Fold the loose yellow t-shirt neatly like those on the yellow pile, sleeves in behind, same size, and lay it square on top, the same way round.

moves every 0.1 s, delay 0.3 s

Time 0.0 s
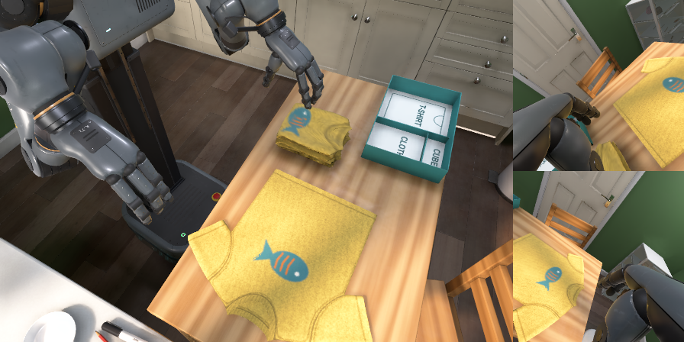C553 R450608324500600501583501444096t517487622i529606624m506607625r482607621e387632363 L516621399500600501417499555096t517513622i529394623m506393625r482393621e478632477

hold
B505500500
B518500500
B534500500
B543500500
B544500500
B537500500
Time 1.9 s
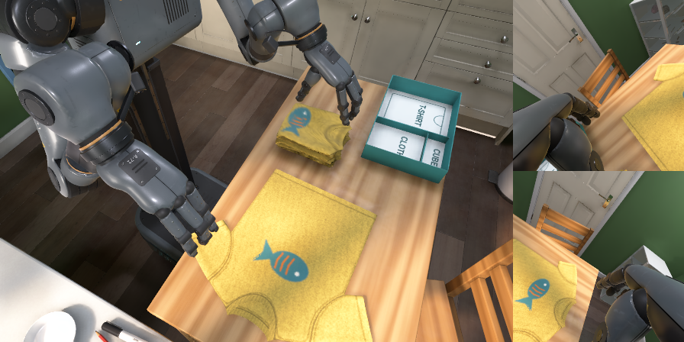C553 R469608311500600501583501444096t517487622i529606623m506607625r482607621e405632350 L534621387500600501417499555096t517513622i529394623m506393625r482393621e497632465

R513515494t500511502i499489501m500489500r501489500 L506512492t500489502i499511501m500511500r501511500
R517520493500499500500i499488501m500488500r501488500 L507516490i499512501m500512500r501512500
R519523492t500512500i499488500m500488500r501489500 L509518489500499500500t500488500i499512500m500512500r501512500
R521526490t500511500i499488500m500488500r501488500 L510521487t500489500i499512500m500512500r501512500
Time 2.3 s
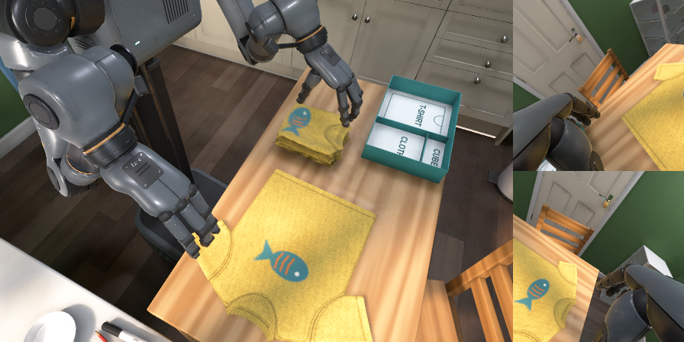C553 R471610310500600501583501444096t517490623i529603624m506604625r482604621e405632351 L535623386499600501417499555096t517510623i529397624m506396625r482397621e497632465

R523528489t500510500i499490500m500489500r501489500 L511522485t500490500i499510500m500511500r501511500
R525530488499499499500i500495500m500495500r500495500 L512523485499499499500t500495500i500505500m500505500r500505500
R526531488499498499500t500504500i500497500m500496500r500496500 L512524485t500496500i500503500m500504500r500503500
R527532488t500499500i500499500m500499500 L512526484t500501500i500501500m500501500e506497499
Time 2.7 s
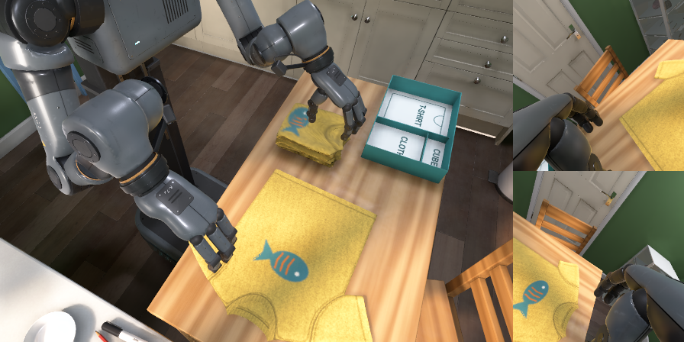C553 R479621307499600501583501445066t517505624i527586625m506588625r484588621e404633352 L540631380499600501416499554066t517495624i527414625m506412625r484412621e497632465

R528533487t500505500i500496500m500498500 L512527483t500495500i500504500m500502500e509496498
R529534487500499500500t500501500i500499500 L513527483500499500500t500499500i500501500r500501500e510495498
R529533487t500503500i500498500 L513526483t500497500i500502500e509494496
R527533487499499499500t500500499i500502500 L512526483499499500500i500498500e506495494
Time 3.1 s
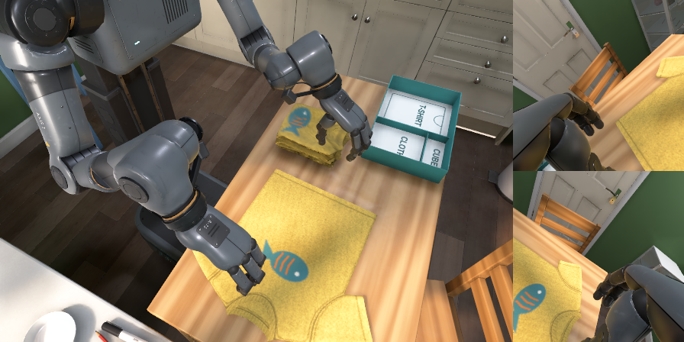C553 R491635301500600501584501446058t517509624i527582625m506583625r484583621e406634353 L545642373500600501416499554058t517491624i527418625m506417625r484417621e498631464

R527532488 L511525484
R525530489499499499500 L511524485499499500500
R524528489 L510522485e507494491
R523526489499499499500t500500501 L509521486e512492494
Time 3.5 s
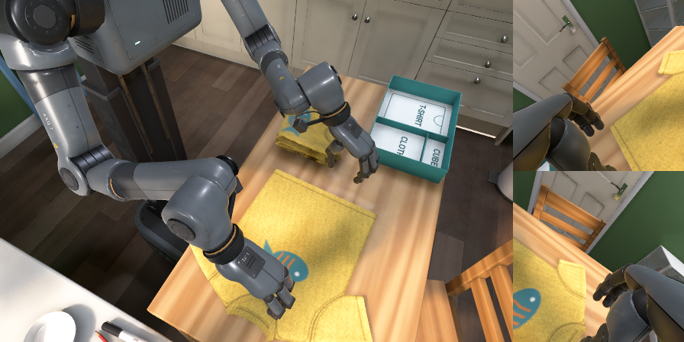C553 R503650296499600501585501447054t517512623i527581625m506582625r484582621e411633352 L551654366500600501415499552054t517489624i527419625m506418625r484417621e502629462

R521524490 L510519488e510493493
R518520492 L508516490e504495492
R514516493 L505513492499499500500
R508509496 L502507495
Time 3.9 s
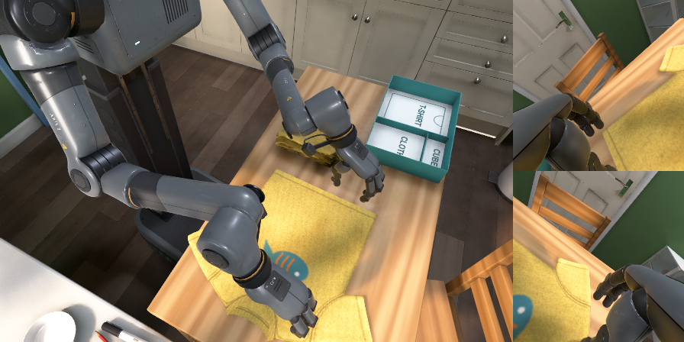C553 R513662291500600500586500449055t517511623i527582625m506582625r484582621e418631350 L556663360500600501414499552054t517488624i527418625m506418625r484417621e505626458

L501502499
R500499500500499500500
hold
hold
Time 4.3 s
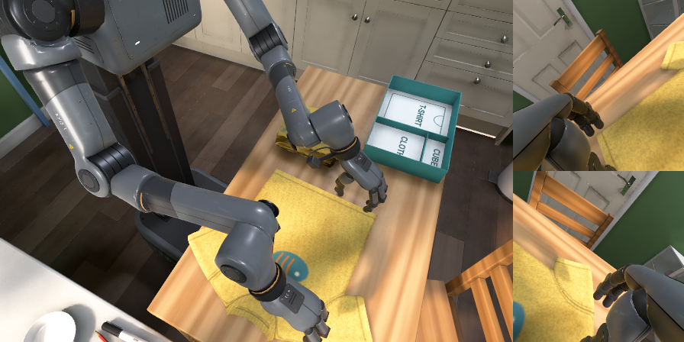C553 R518668289500600500586500449055t517511624i527582625m506582625r484582621e423629349 L558668357499600500414499551054t517488624i527418625m506418625r484417621e506625454

R500505500 L500505500
R501510500 L500510500
R501514501 L501513500e504498502
R501515500 L501515501e509496504
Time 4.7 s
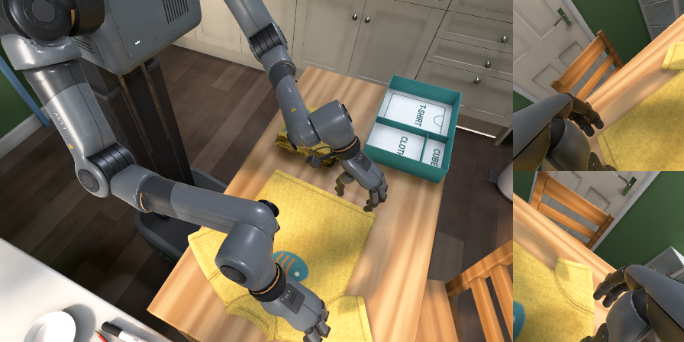C553 R518668289500600500586500449055t517511624i527582625m506582625r484582621e423629349 L558668357500600500414500551054t517488624i527418625m506418625r484417621e506625454

R501516500 L502516501e505497502
R501516500 L501517501
R500514500 L501514501
R500511500 L500511501
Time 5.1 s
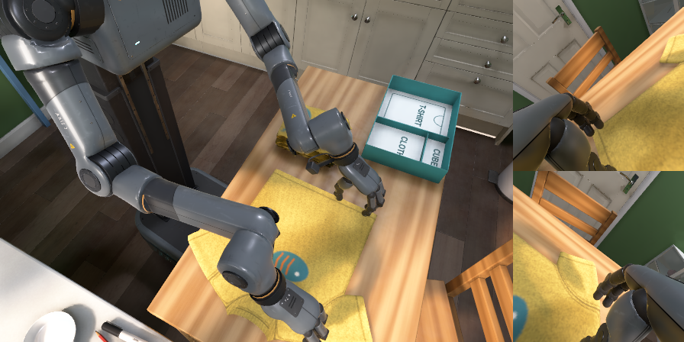C553 R518674289500600500586500449055t517511624i527582625m506582625r484582621e423629349 L559674357500600500414500551054t517488624i527418625m506418625r484417621e507624455

R500506500 L500507500
hold
hold
hold
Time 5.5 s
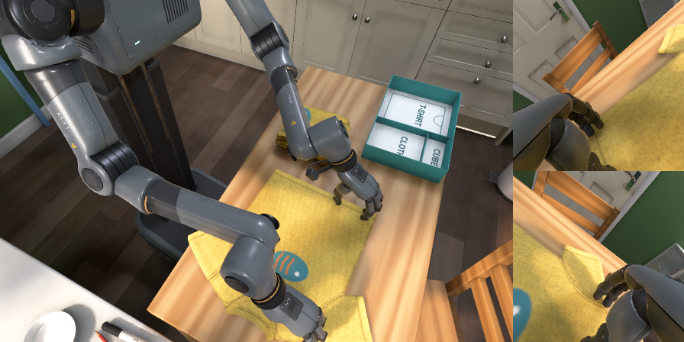C553 R519680289500600500586500449055t517511624i527582625m506582625r484582621e424629350 L559680357500600500414500550054t517488624i527418625m506418625r484417621e507624455

R500501500 L500501501
R500503500 L500502501
R500503500 L500503500
R500502500 L500503500
R500503500 L500503500
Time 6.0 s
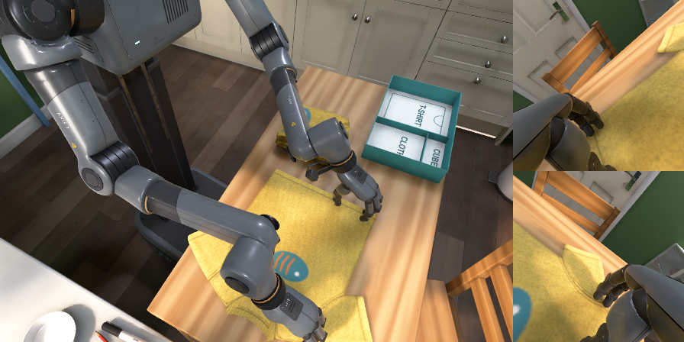C553 R519680289500600500586500449055t517511624i527582625m506582625r484582621e424629350 L559681357500600500414500550054t517488624i527418625m506418625r484417621e507624455

R500503500 L500503500t500501500
L500503500
hold
hold
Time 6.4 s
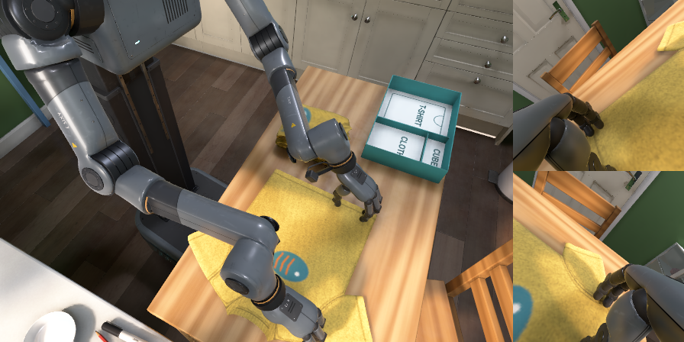C553 R519682289500600500586500449055t517511624i527582625m506582625r484582621e424629350 L559681357500600500414500550054t517488624i527418625m506418624r484417621e506624454

hold
R501502500 Lt499500500
R501503500
hold
Lm500499501
R500502500t500500499
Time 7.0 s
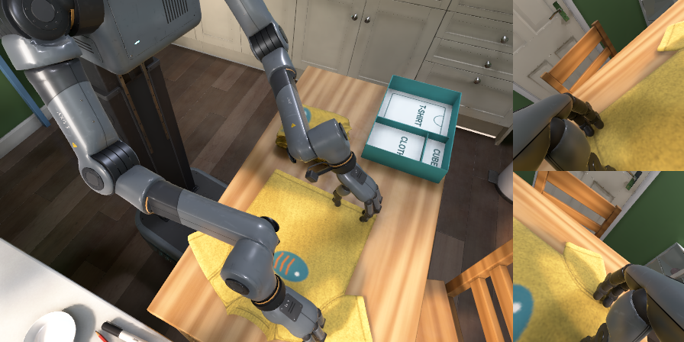C553 R519682289500600500586500449055t517511624i527582625m506582625r484582621e424629350 L559681357500600500414500550055t517489624i527418625m506418624r484417621e506624454

Lt500500499m500499500
hold
Rt500503500i500497500m500497500r500497500 Lt500498500i500503500m500503500r500503500
Rt500506500i500495500m500495500r500495500 Lt500494500i500505500m500505500r500505500
hold
Ri500495500m500495500r500495500 Li500505500m500505500r500505500
Rt500504500i500495500m500495500r500495500 Lt500496500i500505500m500505500r500505500
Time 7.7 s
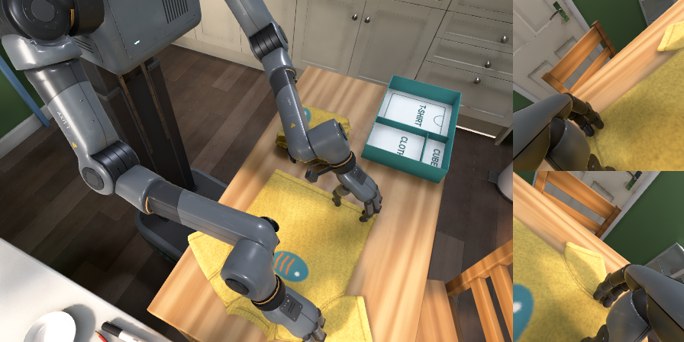C553 R519683289500600500586500449053t517512623i527581625m506581625r484581621e424629350 L559681357500600500414500550053t517488623i527419625m506419624r484419621e506624454

Rt500504500i500495500m500495500r500495500 Lt500496500i500505500m500505500r500505500
Ri499495500m500495500r500495500 Li499505500m500505500r500505500
Rt500504500i499494500m500495500r500495500 Lt500496500i499505500m500504500r500505500
Ri499494500m500495500r500495500 Li499506500m500504500r500505500
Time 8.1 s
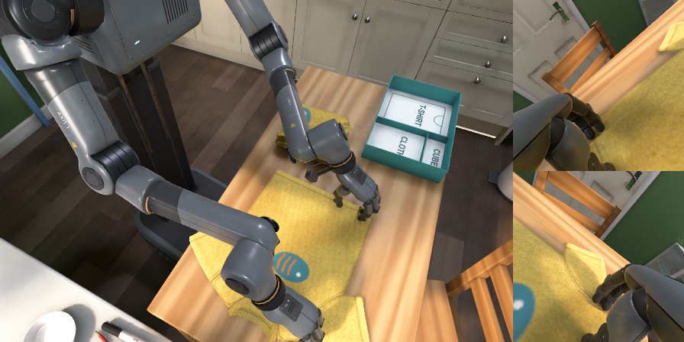C553 R519682289500600500586500449042t517517623i526576625m506575625r485575621e424629350 L559681357500600499414500550043t516483623i526424625m506425624r485425621e506624454

Rt500504500i499494500m500495500r500495500 Lt500496500i499506499m500504500r500505500
Rt500504500i499494500m500495500r500495500 Lt500496500i499506499m500504500r500505500
Rt500504500i499494500m500495500r500495500 Lt500496500i499505500m500504500r500505500
Rt500504500i499493499m500495500r500495500 Lt500496500m500504500r500505500
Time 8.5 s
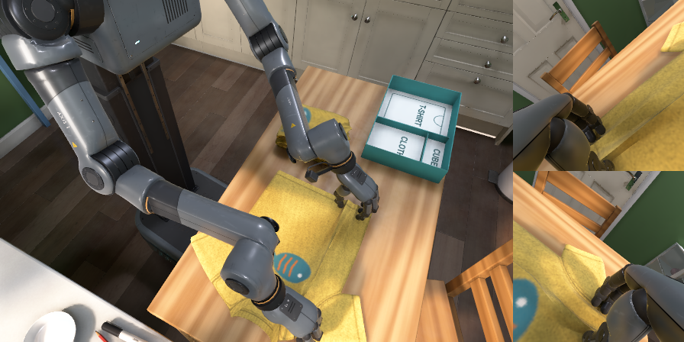C553 R519682289500600500586500449033t517520623i526570625m506569625r485569621e424629350 L559681357500600499414500550034t516480623i526429625m506430624r485431621e506624454

Rt500505500i499493499m500495500r500494500 Lt500495500i500504500m500504500r500505500
Rt500505500i499494500m500495500r500494500 Lt500495500i499505500m500504500r500505500
Rt500505500i500496500m500495500r501494500 Lt500495500i499505500m500504500r500505500
Rt500505500i500495500m500495500r501494500 Lt500495500i500505500m500504500r500505500
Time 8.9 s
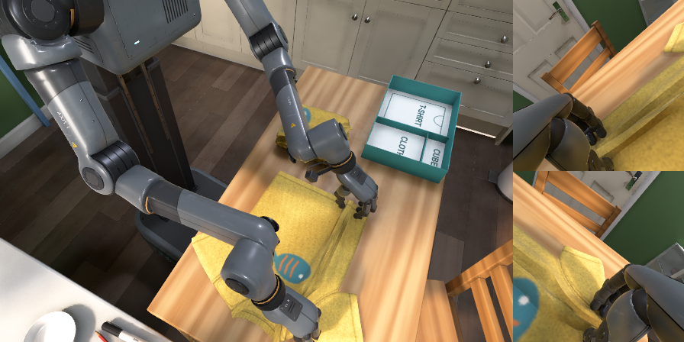C553 R519682289500600500586500449023t517524623i525562625m506563625r486562621e424629350 L559681357500600500414500550026t516477623i525434625m506435624r486437621e506624454

Rt500506500i499494500m500495500r501494500 Lt500495500i499506500m500504500r500505500
Rt500506500m500495500r501494500 L500503501t500495500i499506500m500504500r500506500
Rt500506500i499494500m500495500r501494499 Lt500495500i499506500m500504501r501506500
Rt500507500i499493499m500494500 Lt500494500i499507499m500504500r501506500
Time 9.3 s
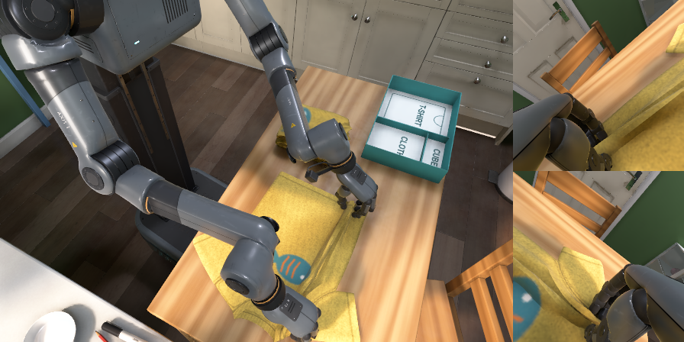C553 R519682289500600500586500449012t517528624i524557625m506557625r487555621e424629350 L559681357500600499414500550016t516472624i525440625m506440624r487443621e506624454

Rt500508499m500494499 Lt500494500i499507499m500505500r500505500
Rt500506499i500496499m500498499r500498500 Lt500493500i499507499m500506500
Rt501511497i499494498m500497498 Lt500492499m500505500
Rt501516496i499492497m500496498 Lt500497499m500506500
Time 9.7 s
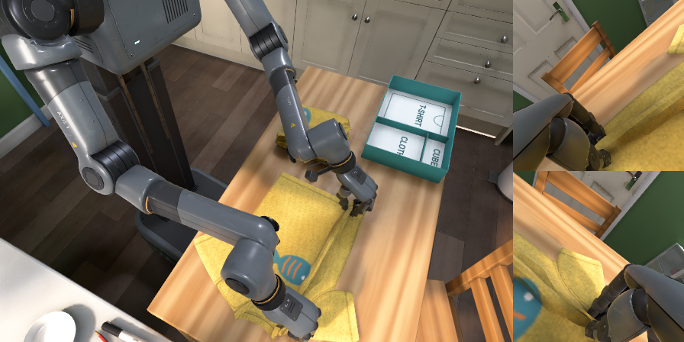C553 R519682289500600500586500449004t517531625i524552625m506552625r487549621e424629350 L559681357500600499414500551006t516467624i524446625m506444625r487450621e506624454

Lt501492498m500502499
Lt501488497i500506498m500503498
Lt502484496i499507498
Rt502518494i499489496m500494497 Lt502481494i499509496m500504498
Rt503527490i499484493m500491496 Lt503473490i499514494m500507497
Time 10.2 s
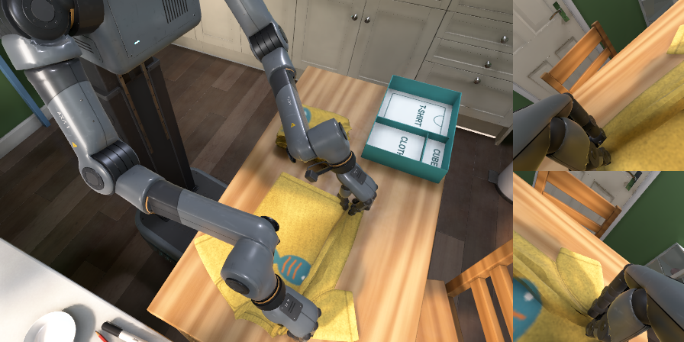C553 R519682289500600500586500449003t516532625i524552625m506551625r487548621e424629350 L559681357500600500414500551001t516467625i524449625m506449625r487453621e506624454

Rt504533486i498480491m500490495 Lt504467486i498518492m500509496
Lm500509495
Rm500490494 Lt504467485i498519491
hold
Rt504533486i498480491
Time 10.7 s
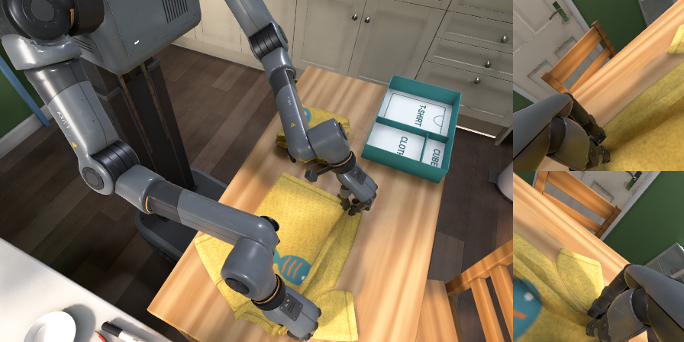C553 R519682289500600500586500449002t516533625i524551625m506551626r487548621e424629350 L559681357500600500414500551000t516464625i524448625m506449625r487453621e506624454

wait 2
R500502499m500489495 L501503500
R500498499 L501499500
R500494499 L501495501
R500492499t505534486 L501492501
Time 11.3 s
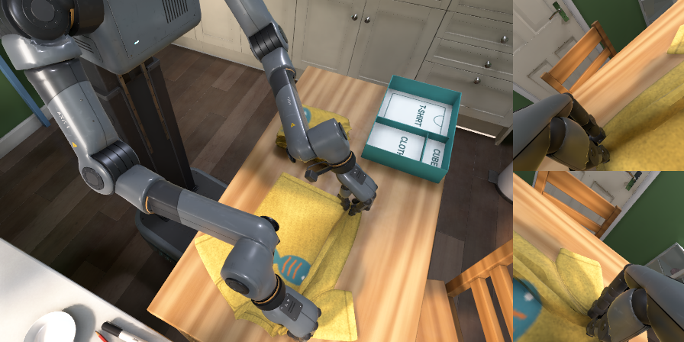C553 R519682289500600500586500449001t516533625i524550625m506551625r487548621e424629350 L559681357500600500414500551000t516464624i524448625m506449625r487453621e506624454

R499489500 L500490501
R497485501 L499485501
R496482502 L497481502
R496480502 L497480502
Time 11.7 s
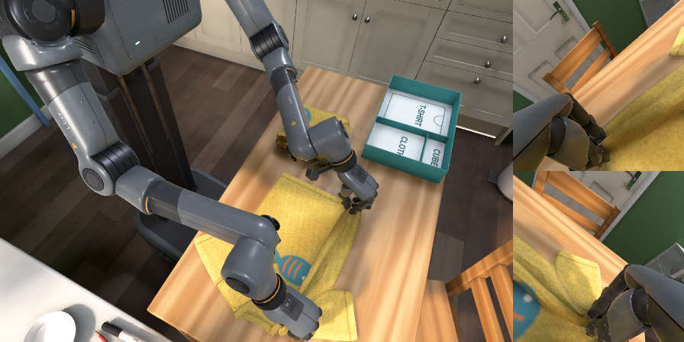C553 R519680289500600500586500449001t516533625i524550625m506551626r487548621e424629350 L559679357500600500414500550000t516464624i524448625m506449625r487453621e507624455

R496479502m500488494 L497480503
R496480503 L496479503
R496480503 L496479503
R495479502 L497480502e506497503
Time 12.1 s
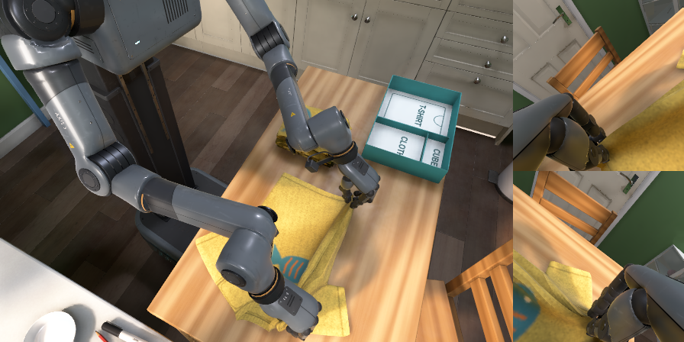C553 R518673290500600500586500449001t516533625i524550625m506551626r487548621e422630350 L558672358500600500414500551000t516464624i524448625m506449625r487453621e507624456

R496479502 L497480502
R496480502 L497479503
R496481502 L497480503
R497488502 L497488501
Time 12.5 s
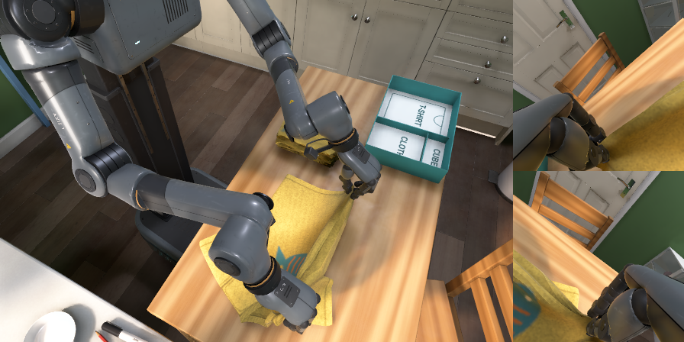C553 R516664291500600500586500449001t516533625i524550625m506551626r487548621e420630349 L556663359500600500414500551000t516464624i524448625m506449625r487453621e509624458

L499496500
hold
hold
hold
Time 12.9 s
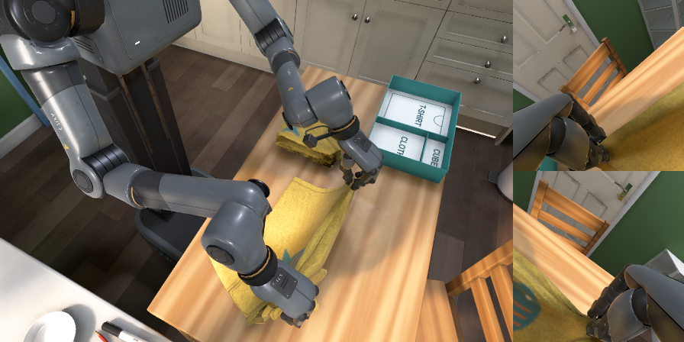C553 R514656292500600500586500449001t516533625i524550625m506551626r487548621e420630349 L555655360500600500414500551000t516464624i524448625m506449625r487453621e510623459

hold
hold
hold
R499490499499501499500 L501490499499501498500
R498481499498502498500 L502481497499502497500
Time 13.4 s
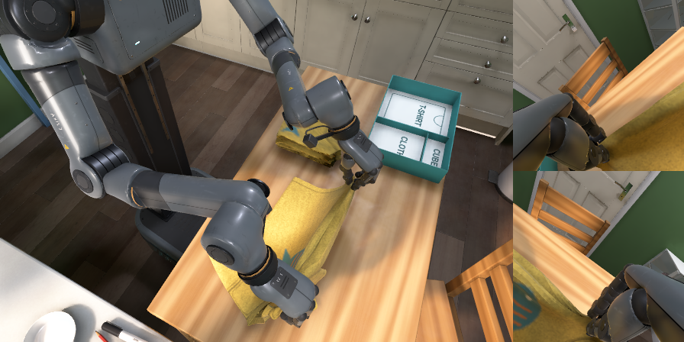C553 R514656292500600500586500449001t516533625i524550625m506551626r487548621e420630349 L555655360500600500414500551000t516464624i524448625m506449625r487453621e510623459

R497477499498502497500 L502476497499502498500
R497477499499502497500 L502477497498502498500
R497477499499502498500 L502477496498502497500
R497477499498502498500 L502477496498502497500
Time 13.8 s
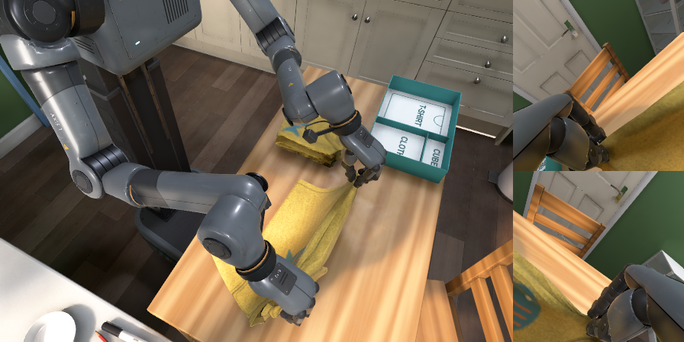C553 R514651291502600498585498448001t516533625i524550625m506551626r487548621e420630349 L556650359502600499415503552000t516464624i524448625m506449625r487453621e511623458

R498477499498502497500 L503477497499502498500
R498478500498502498500 L503477497499502498500
R498477499498502498500 L502477496498501497500
R497477499499502497500 L502478496498501497500
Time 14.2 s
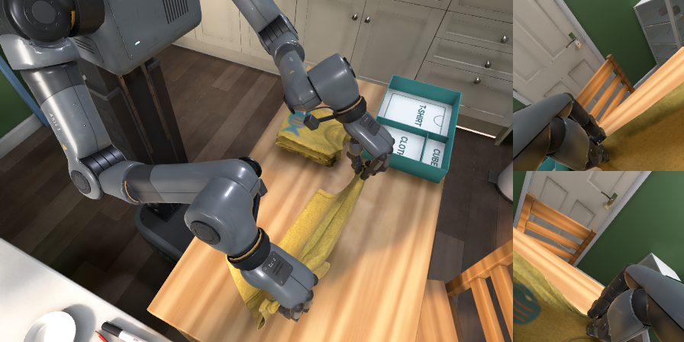C553 R513641291506600496583493445001t516533625i524550625m506551626r487548621e419629348 L557640357506600496417507555000t516464624i524448625m506449625r487453621e513621457

R497477499499502497500 L502477497498502498500e508492498
R498478499498502498500 L502477496498502498500
R499479498498502498500 L504479494499503498500
R500480497498502498500 L506479492499503498500
